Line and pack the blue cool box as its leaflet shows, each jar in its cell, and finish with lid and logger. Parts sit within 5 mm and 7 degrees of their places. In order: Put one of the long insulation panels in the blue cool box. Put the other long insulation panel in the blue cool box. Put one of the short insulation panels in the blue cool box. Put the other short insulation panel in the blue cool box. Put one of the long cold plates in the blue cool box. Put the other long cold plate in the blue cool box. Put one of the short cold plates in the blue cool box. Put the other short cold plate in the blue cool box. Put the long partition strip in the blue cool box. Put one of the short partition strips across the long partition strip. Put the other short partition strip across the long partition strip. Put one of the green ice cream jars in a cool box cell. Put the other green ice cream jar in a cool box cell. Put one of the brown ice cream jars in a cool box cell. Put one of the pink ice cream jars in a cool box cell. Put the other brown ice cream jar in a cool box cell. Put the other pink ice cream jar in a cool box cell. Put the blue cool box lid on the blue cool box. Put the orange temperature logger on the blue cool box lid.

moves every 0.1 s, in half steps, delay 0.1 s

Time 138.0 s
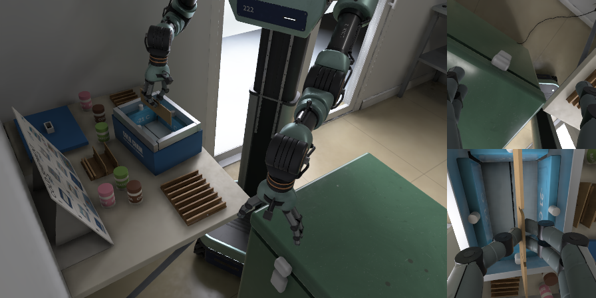C541 R451689524490599491427486433000t500493645i512508646m488508646e464644608 L539681387500600500410500543126t500575645i512426647m488426647e574624459

R502540501
R502538501498500499500
R502534501
R501530502
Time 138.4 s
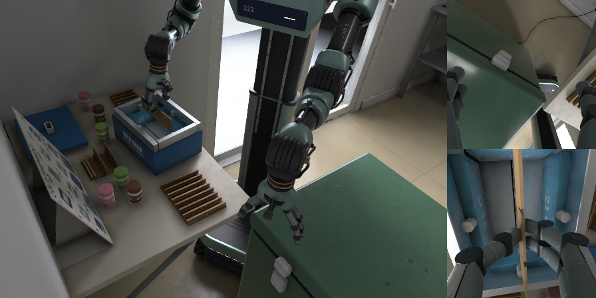C541 R451698524492599490427487433000t500493645i512508646m488508646e469646608 L540681387500600500410500543126t500575645i512426647m488426647e574624459

R501532502498500501500
R501538502496500501500
R501548502492500502500
R503554503490500503500
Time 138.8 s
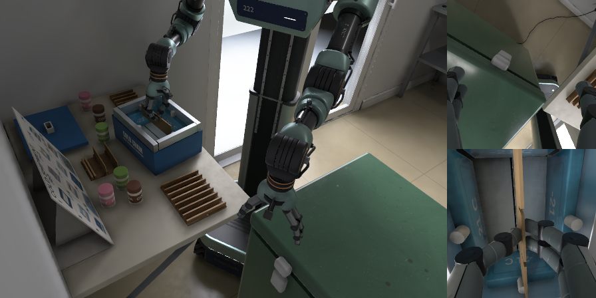C541 R450706524491599488427486433000t500493645i512508646m488508646e474647608 L540680387500600500410500543126t500575645i512426647m488426647e574624459

R502552506490500503500
R501542504492500502500
R501522502
R502506501498500501500t500512494m500489495
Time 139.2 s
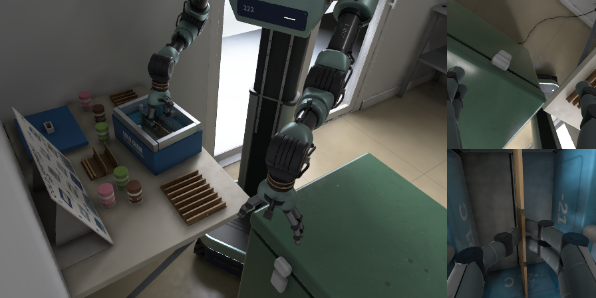C541 R450717524490598483427481434000t500493645i512508646m488508646e479648610 L540680387500600500410500543126t500575645i512426647m488426647e574624459

hold
hold
R501498502
R501502502499502502500
R502506501497502505500
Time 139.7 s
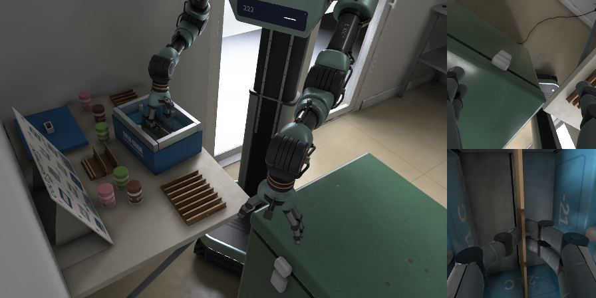C541 R450717524490598482427480434000t500493645i512508646m488508646e480648610 L540680387500600500410500543126t500575645i512426647m488426647e574624459

R507504504
R510500508
R510498508
R508500508
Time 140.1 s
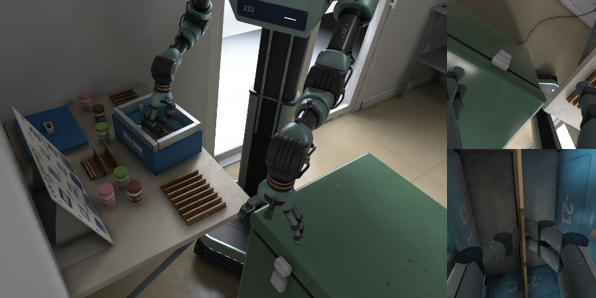C541 R452718525488597481427478435000t500493645i512508646m488508646e483648611 L540681387500600500410500543126t500575645i512426647m488426647e574624459

hold
R501500502
R501498502
hold
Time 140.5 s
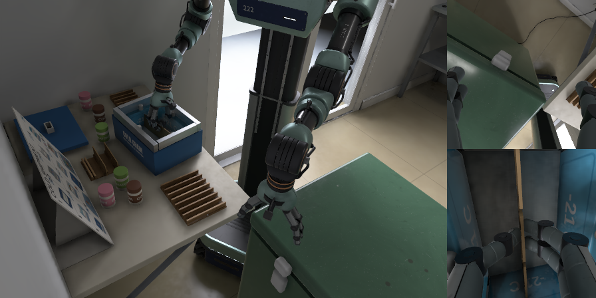C541 R452718525488597481427478435000t500493645i512508646m488508646e483648612 L540681387500600500410500543126t500575645i512426647m488426647e574624459

hold
hold
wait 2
R500500500501500498500
R497500497503500495500
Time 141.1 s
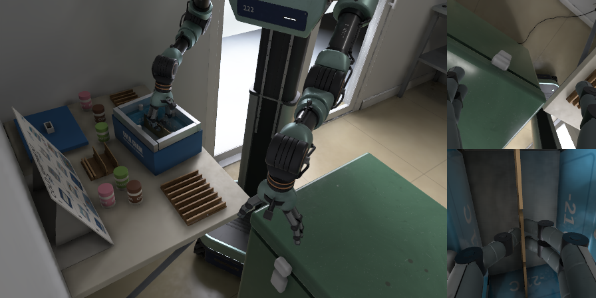C541 R452718525488597481427478435000t500493645i512508646m488508646e483647612 L540681387500600500410500543126t500575645i512426647m488426647e574624459

R494500493505500495500
R494502493505500495500
R497506497507500494500
R499508498
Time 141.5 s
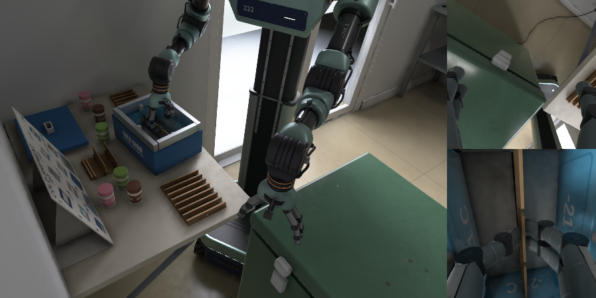C541 R451719524492598484426483434000t500493645i512508646m488508646e480649609 L540681387500600500410500543126t500575645i512426647m488426647e574624459

R502508499502500499500
R502508501503500503500
R502508499506500507500
R504508499505500505500
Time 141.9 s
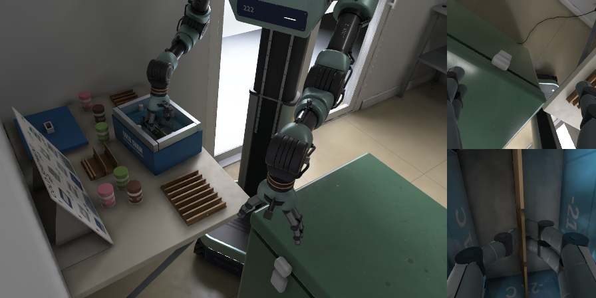C541 R451721524492599487426486434000t500493645i512508646m488508646e481650606 L540680387500600500410500543126t500575645i512426647m488426647e574624459

R502506501
hold
R501498502
hold
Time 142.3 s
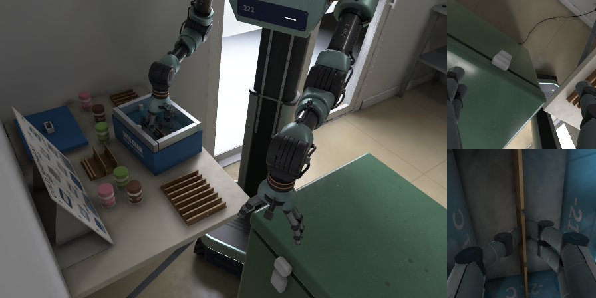C541 R451722524490599489427485433000t500493645i512508646m488508646e484652604 L540681387500600500410500543126t500575645i512426647m488426647e574624459

hold
hold
hold
hold
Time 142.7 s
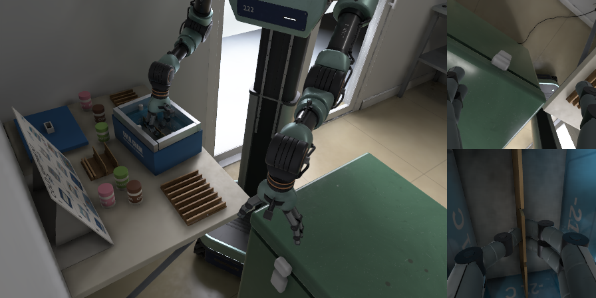C541 R451722524490599489427486433000t500493645i512508646m488508646e484652604 L540681387500600500410500543126t500575645i512426647m488426647e574624459

R502500501t500507497i500494498m500493498
Rt500501500i500499500m500499500
Rt500499500i500501500m500501500
Rt500497500i500502500m500502500
Rt500496499i500504499m500503499
R501496502t500496500m500504500
R501474502t500496500i500503500m500503500
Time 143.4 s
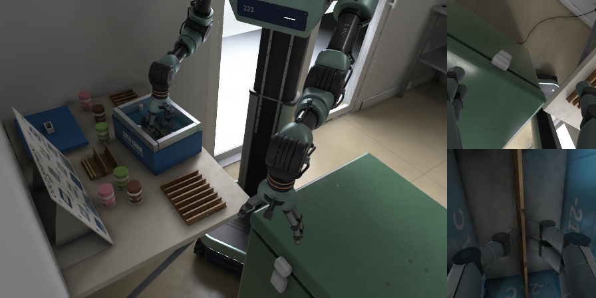C541 R451722524490599489427486434003t500490645i512510646m488510646e484652604 L540681387500600500410500543126t500575645i512426647m488426647e574624459

R501450502t500497501
R495424495t500497501m500502501
R483410484i500501501
R465416468501502502500i500501501
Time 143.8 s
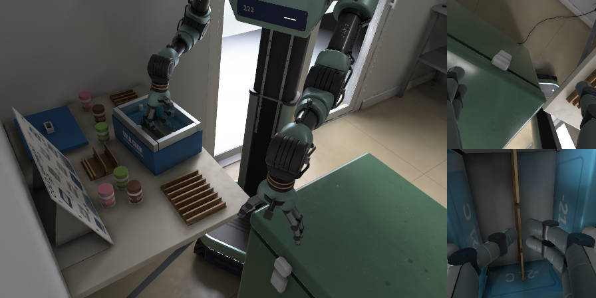C541 R450712523490599489427486434010t500486645i512513646m488513646e480650606 L540680387500600500410500543126t500575645i512426647m488426647e574624459

R450432451502506499500t500498500i500502501m500502500
R438452438502508499500
R430472432502508499500
R428488432502508499500i500501500
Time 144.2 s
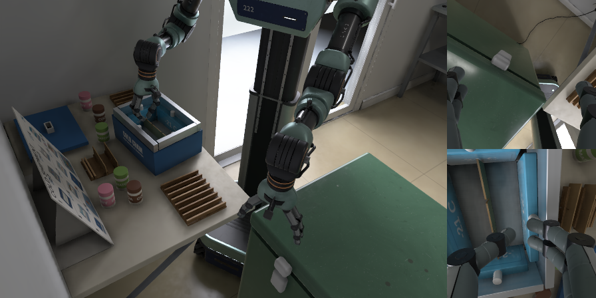C541 R440698513490599490424486436013t500484646i512515647m488515647e466650595 L540680387500600500410500543126t500575645i512426647m488426647e574624459

R428500432502508499500
R430520434500510500500
R436538440501510502500
R452560453501506502500
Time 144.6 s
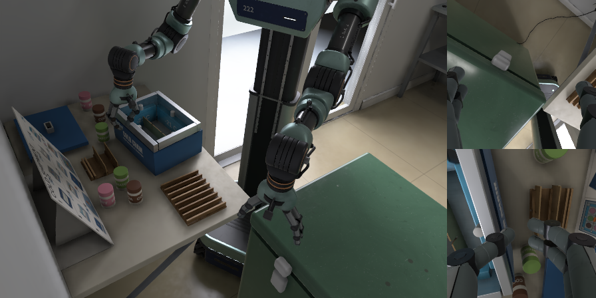C541 R424698498490599493420488441015t500484646i512515647m488516647e460652576 L540681387500600500410500543126t500575645i512426647m488426647e574625459

R466576468
R484568486
R495550497
R501526502
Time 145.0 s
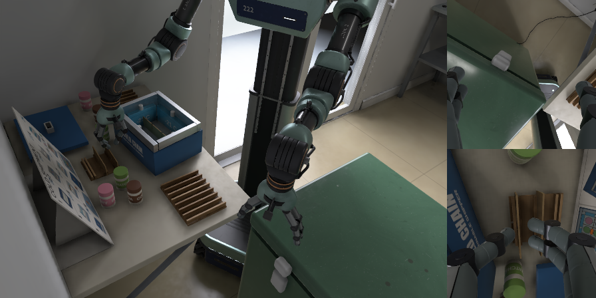C541 R416713490490599494419488443015t500484646i512515647m488516647e462652564 L539681387500600500410500543126t500575645i512426647m488426647e574625460

hold
R503498503
hold
R502502501
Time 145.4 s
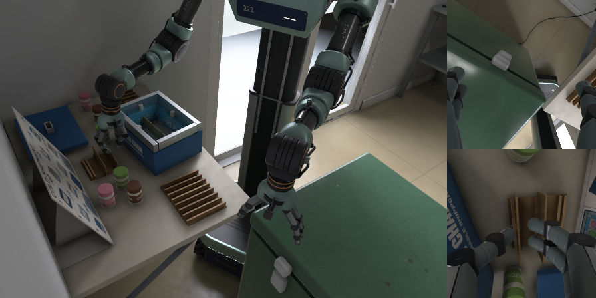C541 R416716490490599493419488443015t500484646i512515647m488516647e462652563 L540681387500600500410500543126t500575645i512426647m488426647e574625460

R502518501
R502532501
R502538501
R502536501
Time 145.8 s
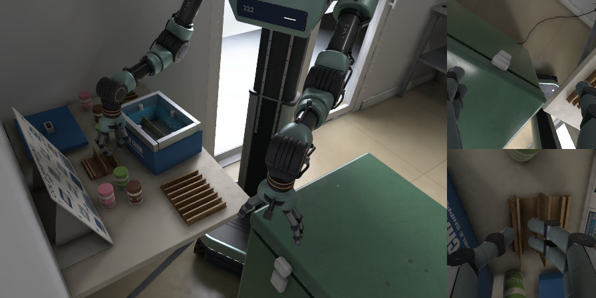C541 R416720490490599493419488443015t500484646i512515647m488516647e463653562 L540681387500600500410500543126t500575645i512426647m488426647e574625459

R502532501
R501526502t500505500i500495500m500496500
R501518502m500495500
R502510501t500505500i500494500m500495500
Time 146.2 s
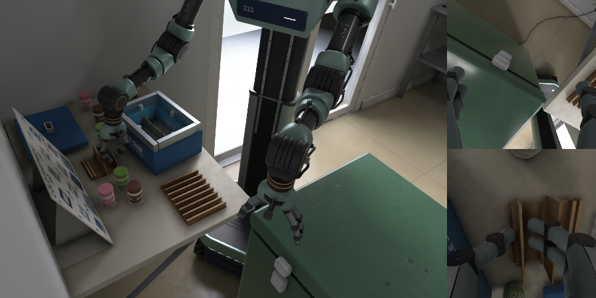C541 R416727490490599493419488443014t500484646i512515647m488515647e464653560 L540681387500600500410500543126t500575645i512426647m488426647e574625459

Rt500505500i500494500m500495500
Rt500505500i500494500m500495500
Rt500505500i500494500m500495500
R501498502t500500499i500499500m500495500
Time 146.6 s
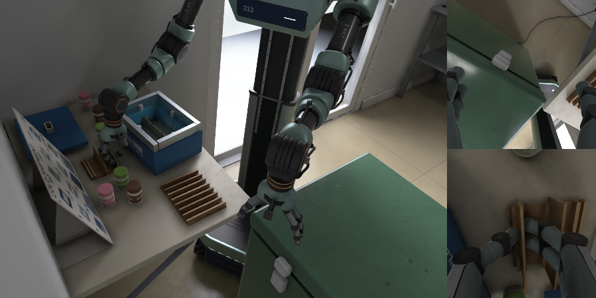C541 R416729490490599493419488443001t500490646i512509647m488509647e465653560 L540681387500600500410500543126t500575645i512426647m488426647e574625460

Rt500506497i500495497m500496498
Rt500512494i500491495m500493496
Rt500517492i500488494m500491495
hold
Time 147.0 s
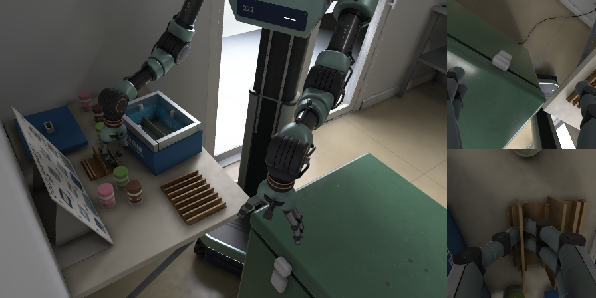C541 R416729490490599493419488443000t500491645i512507647m488507647e465653560 L540681387500600500410500543126t500575645i512426647m488426647e574625459

R502492501t500515493m500490496
R502472501t500514493
R501450502m500490495
R501422502
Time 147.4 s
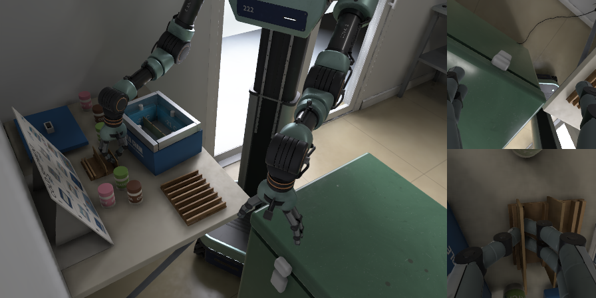C541 R416727490490599493419487443000t500492645i512507647m488507646e464653561 L540681387500600500410500543126t500575645i512426647m488426647e574625459

R503400503
R509392510
R516394521499498498500
R523414531499486498500
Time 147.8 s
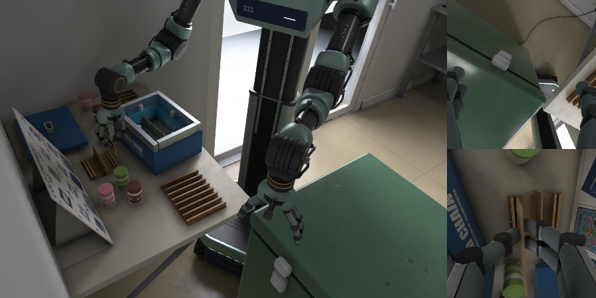C541 R417708491489599493419487443000t500492645i512507647m488507646e461652565 L540681387500600500410500543126t500575645i512426647m488426647e574625459

R528436536500470500500
R529456538502456499500
R528468536502448499500
R529476540501442498500
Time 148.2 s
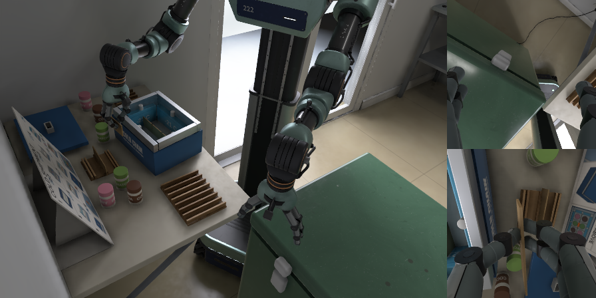C541 R422693497491599491431487428000t500492645i512507647m488507646e456650576 L540680387500600500410500543126t500575645i512426647m488426647e574625459

R532482543499442498500
R535486546500442500500
R538488550500444500500
R541490553500442500500
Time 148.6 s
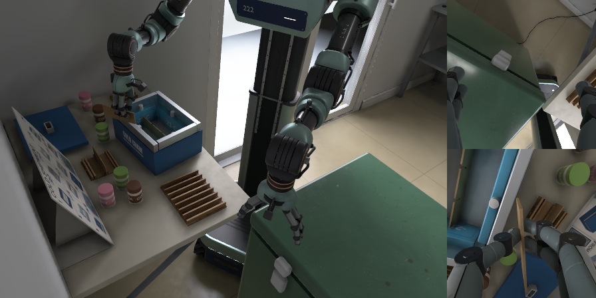C541 R428689506496599488468488406000t500492645i512507647m488507646e451644589 L540681387500600500410500543126t500575645i512426647m488426647e574625459

R544494555500444500500
R548496562501444498500
R554498568501442498500
R551500565500444500500
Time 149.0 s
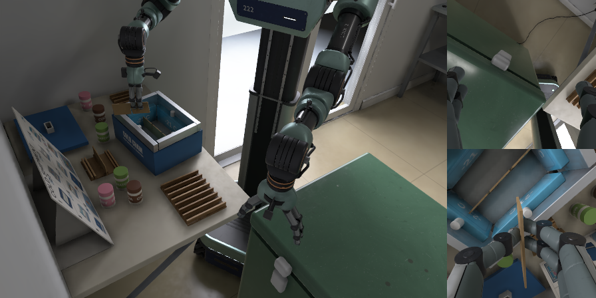C541 R438688518501599488510488401000t500492645i512507647m488507646e444631605 L540680387500600500410500543126t500575645i512426647m488426647e574624459

R547502558500442500500
R537504546502442499500
R528508534501448498500
R519514524499460498500
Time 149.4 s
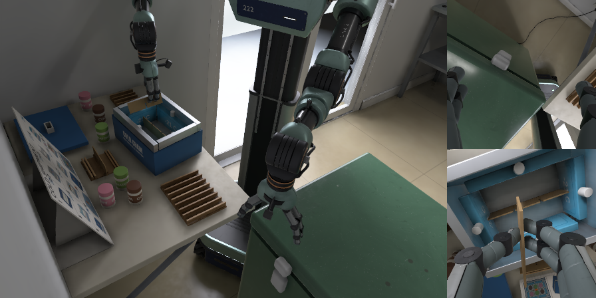C541 R447689531506599490550489414000t500492645i512507647m488507646e434611613 L540680387500600500410500543126t500575645i512426647m488426647e574624459

R512516515500476500500
R506510509500490500500
hold
hold
